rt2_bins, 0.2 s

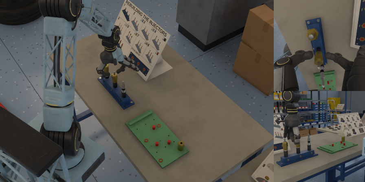R 598 181 116, 2 -2 -100, 84 -54 3, 35, tips 0 -31 158, 30 124 158, 0 28 160, -30 125 157. Camera -392 -682 1434, 54 39 -74, 58 -81 0

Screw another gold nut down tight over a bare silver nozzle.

0 115 117 128 128 128 128 198 128 128 128 128 128 128 128 128 128 128 128 128
